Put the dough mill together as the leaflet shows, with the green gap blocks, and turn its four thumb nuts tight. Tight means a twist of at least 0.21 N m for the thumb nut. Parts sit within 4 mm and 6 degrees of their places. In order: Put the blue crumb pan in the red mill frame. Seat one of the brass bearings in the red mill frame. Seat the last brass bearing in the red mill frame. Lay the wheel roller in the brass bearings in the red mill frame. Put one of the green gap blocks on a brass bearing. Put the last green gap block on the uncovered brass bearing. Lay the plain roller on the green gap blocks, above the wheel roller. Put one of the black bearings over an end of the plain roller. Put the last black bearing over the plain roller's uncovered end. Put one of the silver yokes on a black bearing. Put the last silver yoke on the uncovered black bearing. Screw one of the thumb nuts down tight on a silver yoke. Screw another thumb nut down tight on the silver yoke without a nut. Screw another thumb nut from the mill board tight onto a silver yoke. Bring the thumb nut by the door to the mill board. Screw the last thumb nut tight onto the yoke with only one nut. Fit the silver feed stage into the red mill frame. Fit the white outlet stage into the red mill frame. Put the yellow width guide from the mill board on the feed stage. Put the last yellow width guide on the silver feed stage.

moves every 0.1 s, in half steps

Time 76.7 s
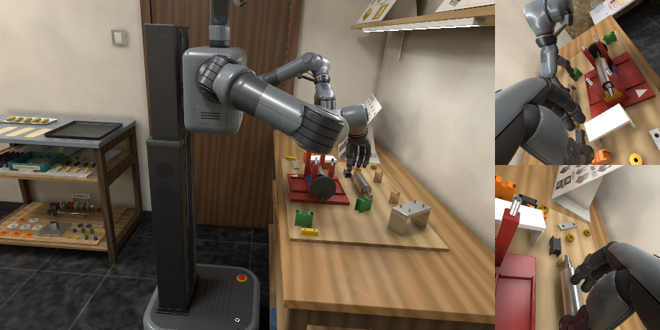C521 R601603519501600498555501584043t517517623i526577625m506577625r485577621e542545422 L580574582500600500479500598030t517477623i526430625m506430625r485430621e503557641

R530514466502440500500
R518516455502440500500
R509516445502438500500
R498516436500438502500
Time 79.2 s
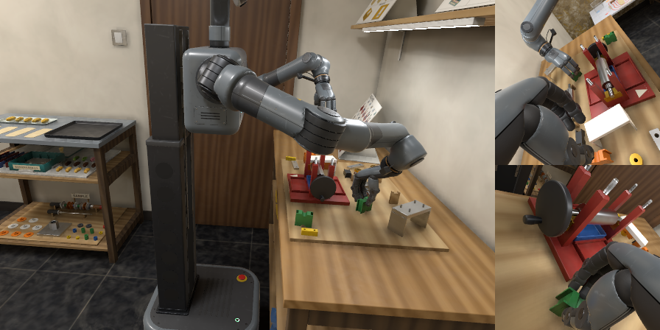C521 R600619486500600500447500585021t517527624i525564625m506563625r486563621e544546426 L580574582500600500479500598030t517477623i526430625m506430625r485430621e503557641

Rt500506498i500497499m500499499r500495500
Rt501513497i500495498m500498499r500499499
Rt501517496i499492497m500496498r500498499
hold
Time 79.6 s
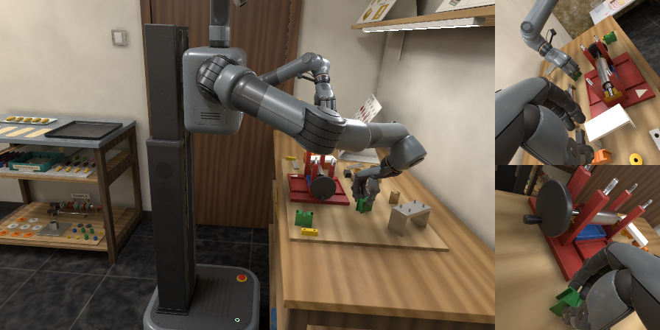C521 R600619486500600500447500585019t517528623i525563625m506563625r486562621e544546426 L580574582500600500479500598030t517477623i526430625m506430625r485430621e503557641

R498494500i499490497m500495498r500498499
R498488500
R500476500
R500464502i499491498
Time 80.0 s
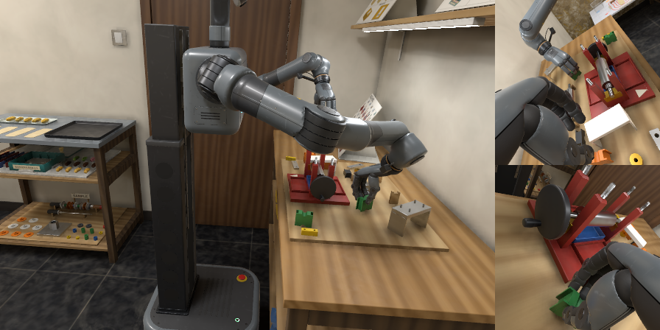C521 R600617485500600500447500585018t517528623i525563624m506563624r486562621e544545425 L580574582500600500479500598030t517477623i526430625m506430625r485430621e503557641

R500442502
R500420500
R500400498e500452484
R498390500e498448483
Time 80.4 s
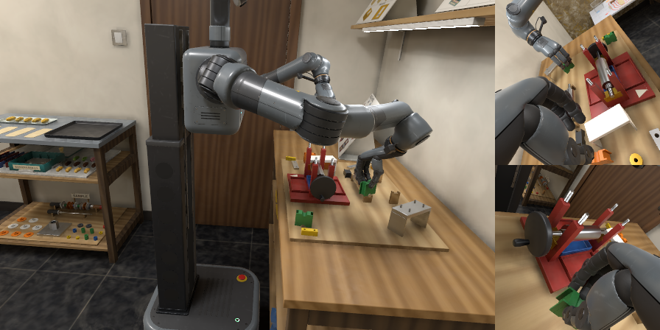C521 R600600486500600500447500585018t517528623i525563625m506563624r486562621e543538421 L580574582500600500479500598030t517477623i526430625m506430625r485430621e503557641

R489388504500504500500e492452480
R477396511500510500500e483458474
R457416517500520502500e473460465
R439438525500528502500e461466456
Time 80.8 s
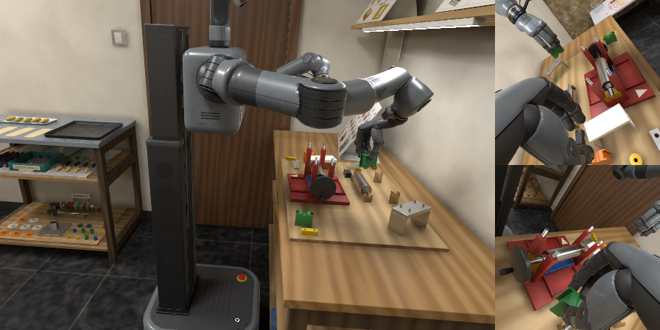C521 R595579488500600500454500589018t517528623i525563625m506563624r486562621e540528416 L580574582500600500479500598030t517477623i526430625m506430625r485430621e503557641

R418462535500538500500e446466449
R405480540502544500500
R405490538502542500500
R416494534502536500500
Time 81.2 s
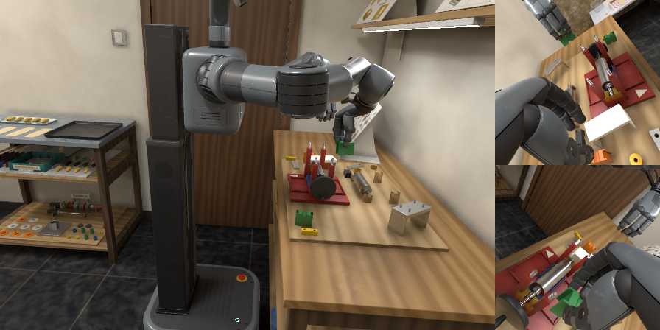C521 R577573496501600499482501598018t517528623i525563625m506563624r486562621e528521405 L580574582500600500479500598030t517477623i526430625m506430625r485430621e503557641

R436500528502528502500
R454508520502522502500
R475520511502512500500
R489526504502504500500
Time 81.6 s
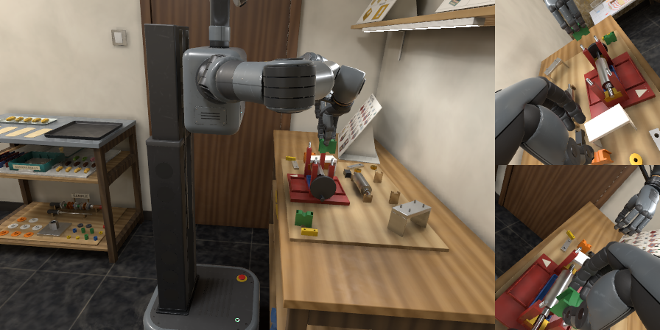C521 R566575500500600500499500600018t517528623i525563625m506563624r486562621e522519402 L580574582500600500479500598030t517477623i526430625m506430625r485430621e503557641

R496518501
R500506500
hold
hold
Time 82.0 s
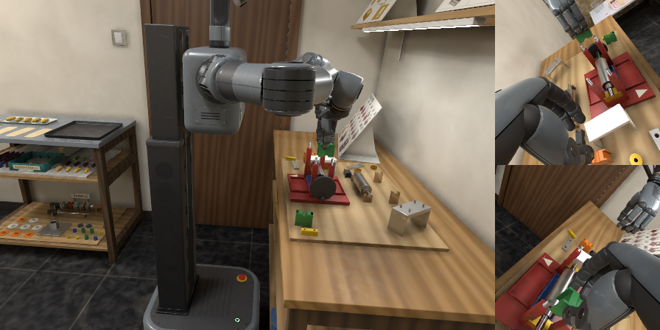C521 R566577500500600500499500600018t517528623i525563625m506563624r486562621e522520402 L580574582500600500479500598030t517477623i526430625m506430625r485430621e503557641

R502500502502502502500
R501504504503504505500
R501518504
R500532502
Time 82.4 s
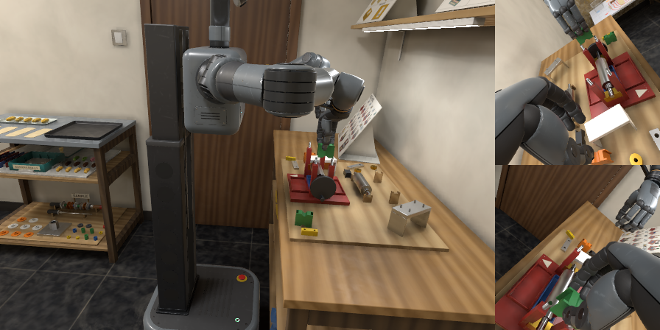C521 R566579501498600502501498600018t517528623i525563625m506563624r486562621e522521402 L580574582500600500479500598030t517477623i526430625m506430625r485430621e503557641

R500538500
R500538500e505510503
R500538500
R500542500
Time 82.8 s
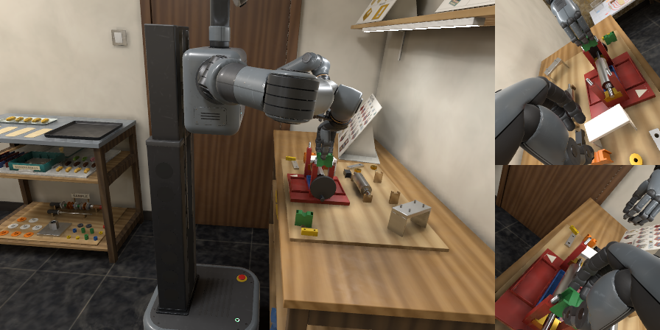C521 R566587501497600502501498600018t517528623i525563625m506563624r486562621e523524402 L580574582500600500479500598030t517477623i526430625m506430625r485430621e503557641

R500554500
R500560500
R500552500i499491497m500496499r500499500
R500538500
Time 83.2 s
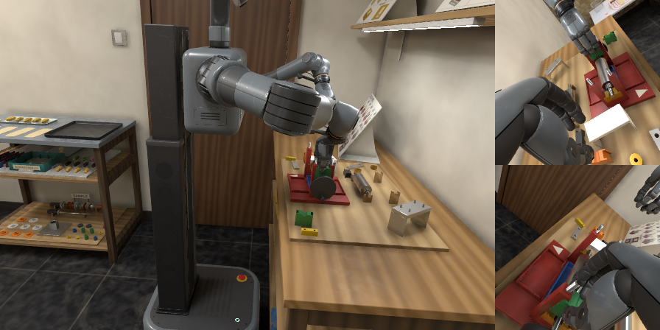C521 R566599501497600502501498600018t517528623i525563625m506563624r486562621e524530403 L580574582500600500479500598030t517477623i526430625m506430625r485430621e503557641

R500518500
hold
R500500500
hold
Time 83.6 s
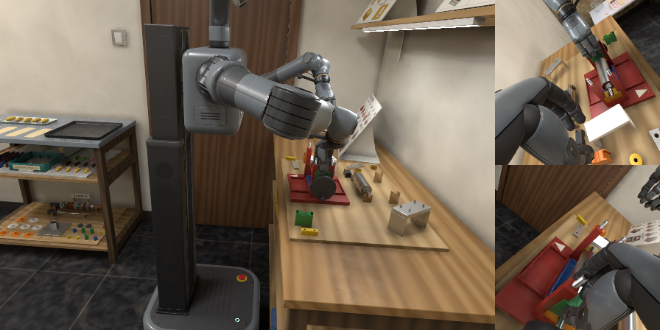C521 R566601501498600502501498600018t517528623i525563625m506563625r486562621e524531403 L580574582500600500479500598030t517477623i526430625m506430625r485430621e503557641

Rt500511497i500493498m500497499
Rt500504499i500498499m500499499r500499500
R500498500t500499500i500501500m500501500r500501500
Rt500499500i500501500r500502500
R500494500t500498500i500502500m500502500r500503500
R500480500t500498500i500502500m500503500r500503500
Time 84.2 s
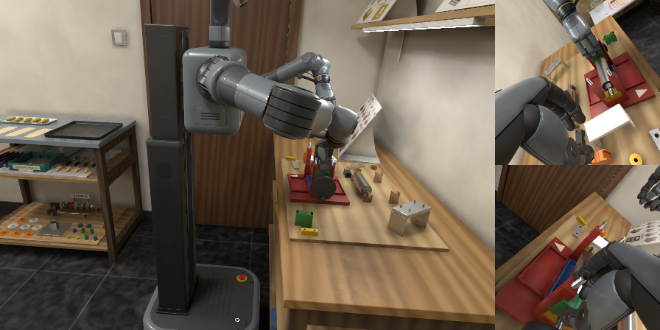C521 R566600501498600502501498600023t517526623i525565625m506564625r486564621e524531403 L580574582500600500479500598030t517477623i526430625m506430625r485430621e503557641

R500460500t500495500i501506500m500506500r499506500
R500436500t500497500
R498420500t500499500r500504500e495458495
R498428500i500501500e493460496
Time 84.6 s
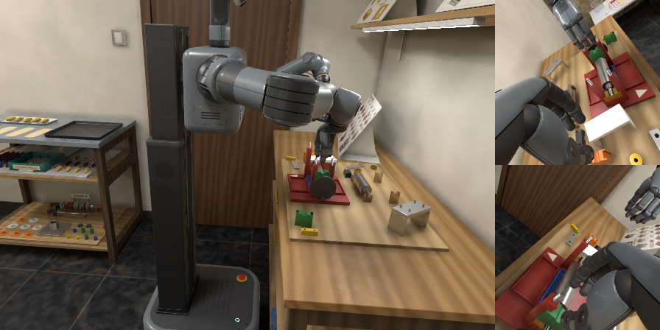C521 R566586501498600502501498600031t517523623i526571625m506570625r485570621e523525402 L580574582500600500479500598030t517477624i526430625m506430625r485430621e503557641

R500448500
R500474500
hold
hold
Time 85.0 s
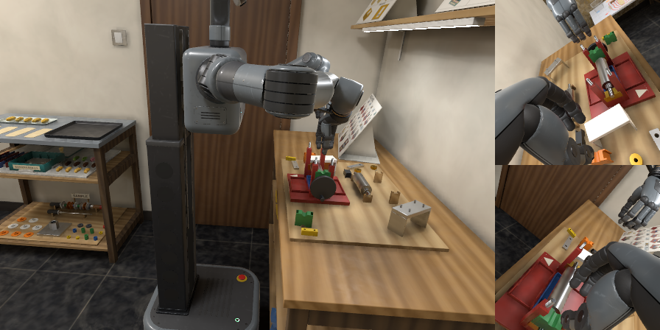C521 R566581501498600502501498600031t517523623i526571625m506570625r485570621e522522402 L580574582500600500479500598030t517477624i526430625m506430625r485430621e503557641

hold
B499500500
B490500500
B476500500
B463500500
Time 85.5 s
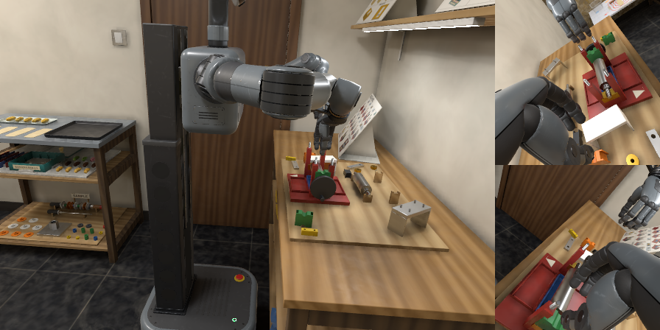C521 R563582501497600502501498600031t517523623i526571625m506570625r485570621e518522402 L577575582499600500479500598030t517477623i526430625m506430625r485430621e498557641

B460500500
B467500500
B482500500
hold
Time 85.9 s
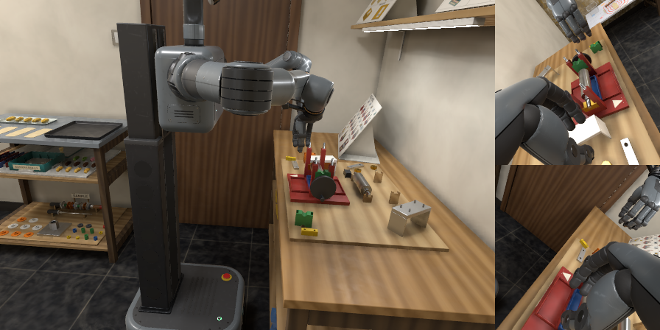C521 R546580502499600502501498600031t517523623i526571625m506570625r485570621e504522403 L560573583501600500479500598030t517477624i526430625m506430625r485430621e485557642

L515506499
hold
hold
hold
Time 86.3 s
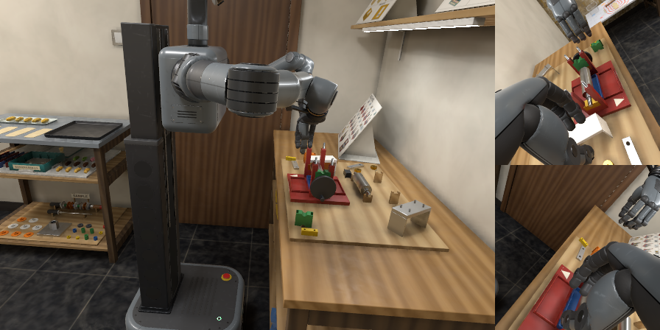C521 R548581502497600502501498600031t517523623i526571625m506570625r485570621e505522403 L562574583500600500479500598030t517477623i526430625m506430625r485430621e485557642

hold
hold
hold
hold
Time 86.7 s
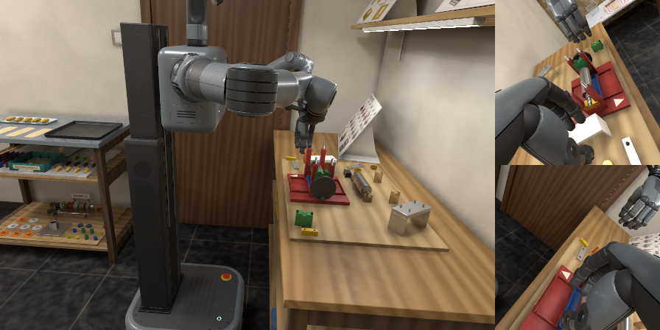C521 R549581502497600502501498600031t517523623i526571625m506570625r485570621e505522403 L562574583500600500479500598030t517477623i526430625m506430625r485430621e485557642

R495502485500502500500t500499500i500501500m500502500r500502500
R496508464500504500500t500494500i501506500m500507500r499506500
R498516436500506498500m500506500
R498524411498510498500
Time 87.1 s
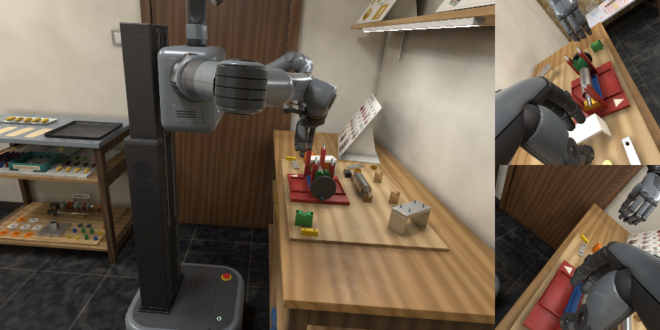C521 R548583495498600502503498600040t517519623i526575625m506575625r485575621e498520400 L562574583500600500479500598030t517477624i526430625m506430625r485430621e485557642

R494528392498512498500
R491534385498512500500
R494548392498512500500
R495566406498510500500
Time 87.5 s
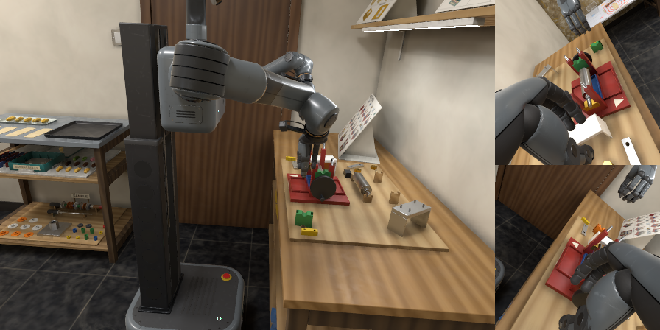C521 R546591471500600501512499599043t517517623i526577625m506576625r485576621e481513396 L562574583500600500479500598030t517477624i526430625m506430625r485430621e485557642

R497584434498506500500
R498590463498504500500
R497574485
R499550496e513518499
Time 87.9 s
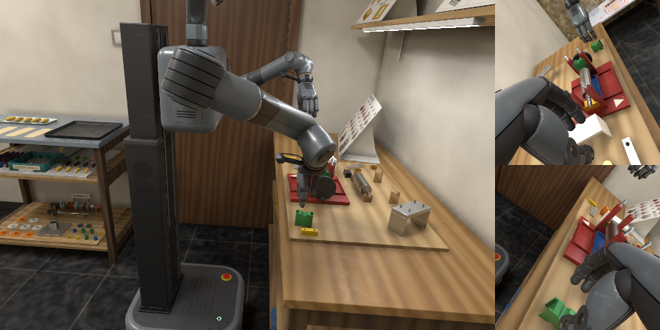C521 R545608462500600501516499599043t517517623i526577625m506576625r485576621e480518395 L562574583500600500479500598030t517477623i526430625m506430625r485430621e485557642

R500524500e508504500
hold
hold
hold
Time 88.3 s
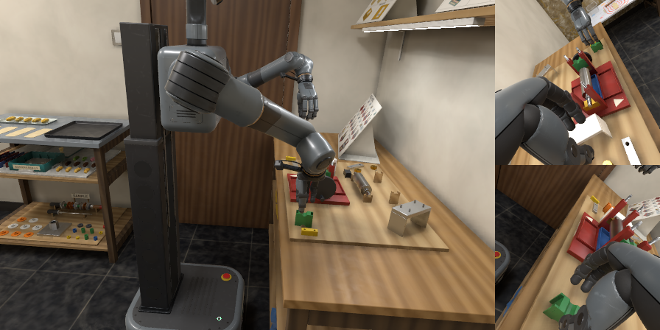C521 R545611462500600500516500599043t517517623i526577625m506576625r485576621e481518395 L562574583500600500479500598030t517477623i526430625m506430625r485430621e485557642

R500512502t500504500i500496500m500497500r500497500
R500524502t500506500i499494500m500495500r500495500
R500530500i499494500m500495500r500495500
R502528498t500504500i499494500m500495500r500495500
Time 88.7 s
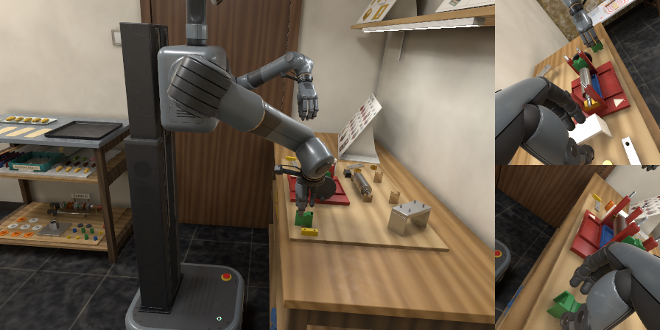C521 R545615462500600500516500599033t517522623i526571625m506572625r485572621e483521395 L562574583500600500479500598030t517477623i526430625m506430625r485430621e485557642

R502520500t500504500i499494500m500495500r500495500
R500512500i499494500m500495500r500495500
Rt500504500i499493500m500495500r500495500
R500502500t500504500i499493500m500495500r500495500
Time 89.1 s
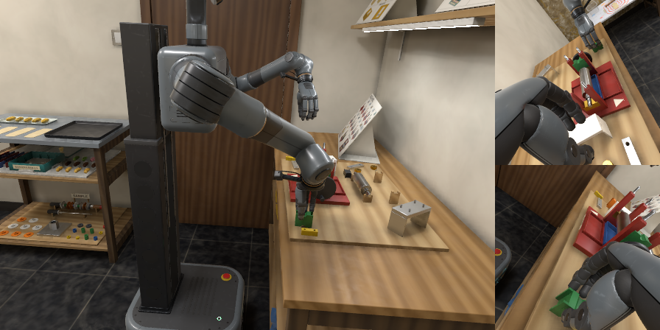C521 R546618462500600500516500599023t517526624i525564625m506566625r486566621e484523395 L562574583500600500479500598030t517477624i526430625m506430625r485430621e485557642

Rt500504500m500495500r500495500
Rt500499500i500499499m500495500r500495500
Rm500497500r500500499
Rt500508498i499493498m500499499r500499499
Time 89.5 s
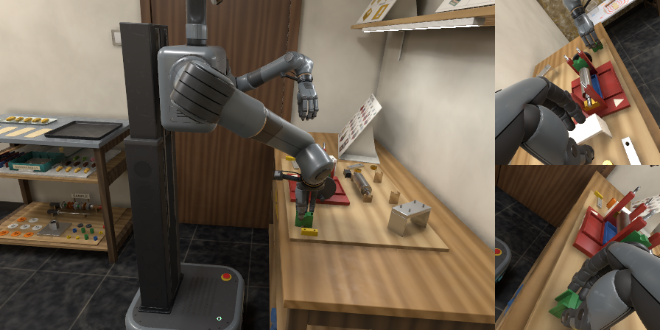C521 R546618462500600500516500599021t517524624i525562625m506561625r486562621e484523395 L562574583500600500479500598030t517477623i526430625m506430625r485430621e485557642

Rt501516497i499490498m500499499r500498499
Rt501520495i499488497m500497498r500499500
R498496500t502518495
R498490500r500498499
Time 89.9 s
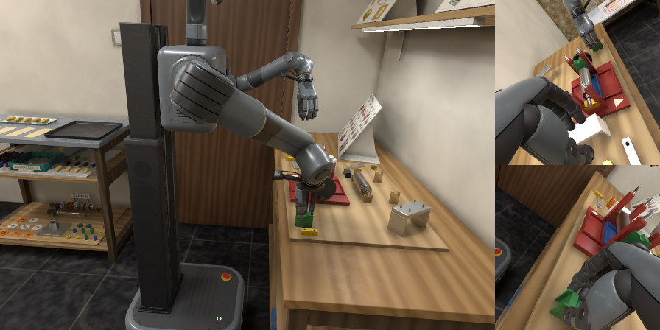C521 R545618462500600500516500599018t516527624i525561625m506561624r486563621e483523395 L562574583500600500479500598030t517477623i526430625m506430625r485430621e485557642

R500476500
R500462502
R500436502
R499412506
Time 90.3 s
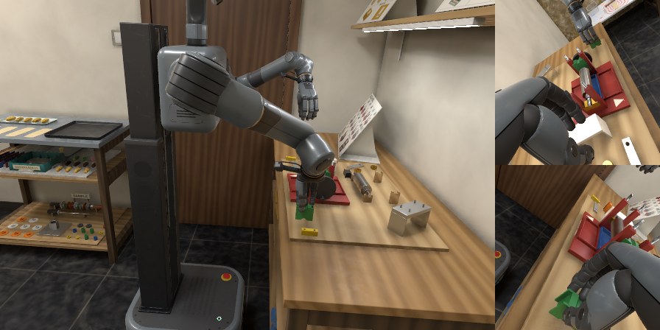C521 R545610462500600500516500599018t517527624i525561625m506561624r486562621e481518395 L562574583500600500479500598030t517477623i526430625m506430625r485430621e485557642

R499398524500498500500
R495400548500496500500
R493420576500496502500
R494444597500494502500
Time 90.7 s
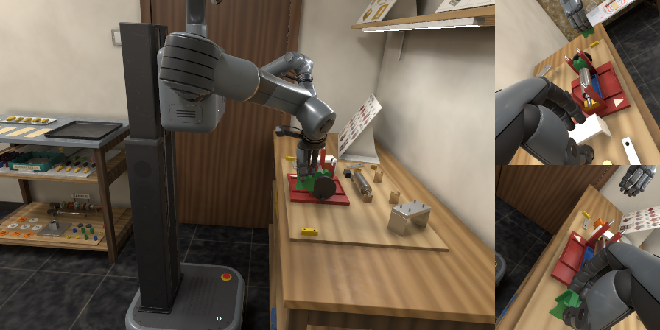C521 R545590471500600500514500599018t517527623i525561625m506561624r486562621e479512395 L562574583500600500479500598030t517477624i526430625m506430625r485430621e485557642

R495462612500494500500e564526508
R498472616502494500500e580538516
R504476618502494500500
R515476616502494500500
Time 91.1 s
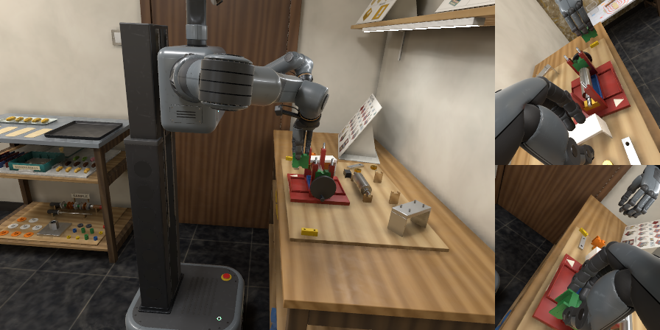C521 R545583496500600500509501600018t517527623i525561625m506561624r486562621e496520399 L562574583500600500479500598030t517477623i526430625m506430625r485430621e485557642

R528474613500494498500
R538474611500494498500
R547474607502494500500
R557476601502494500500e589510588
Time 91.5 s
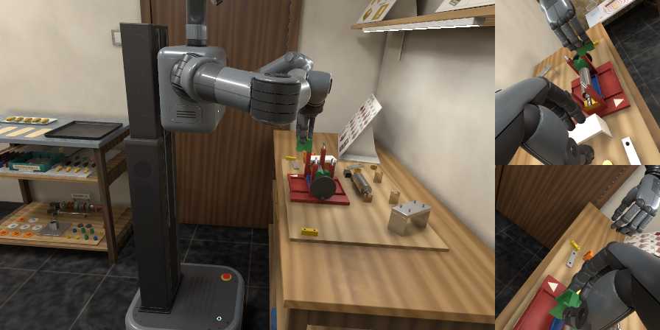C521 R553578520499600499505501600018t517527623i525561625m506561624r486562621e519528414 L562574583500600500479500598030t517477623i526430625m506430625r485430621e485557642

R562476596500494498500
R560478589500494498500
R551486573502494498500
R539496554
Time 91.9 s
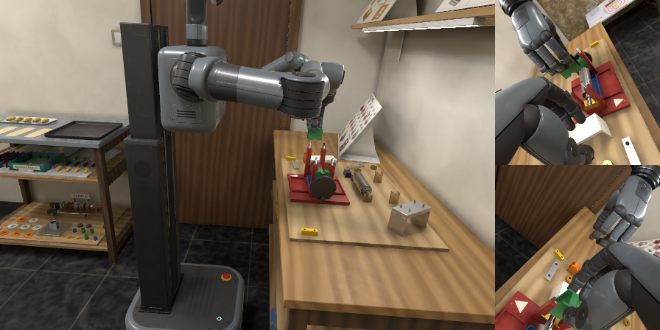C521 R565574539499600499500501600018t517527623i525561626m506561624r486562621e533528433 L562574583500600500479500598030t517477624i526430625m506430625r485430621e485557642

R524512530
R512522511
R504518501
hold
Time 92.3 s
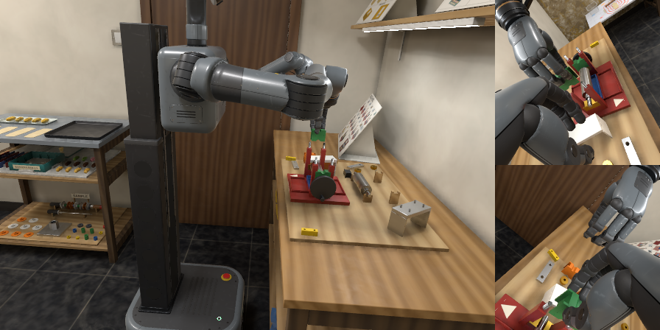C521 R568577543500600500500500600018t517527623i525561626m506561624r486562621e535530437 L562574583500600500479500598030t517477623i526430625m506430625r485430621e485557642

hold
hold
R502500500506506499500
R502504502510512500500
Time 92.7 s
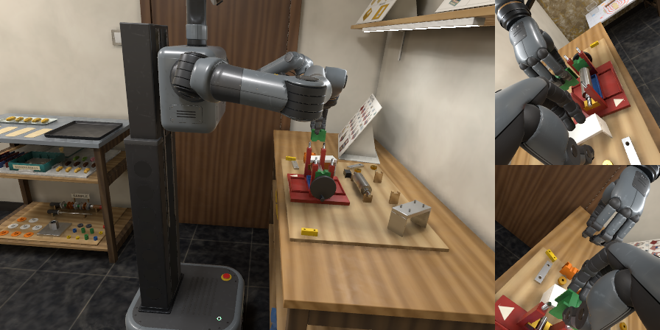C521 R568577543500600503503497600018t517527623i525561626m506561624r486562621e535531437 L562574583500600500479500598030t517477623i526430625m506430625r485430621e485557642

R502518502506510501500
R500532500502504500500e498512500
R500536500e500510502
R500536500
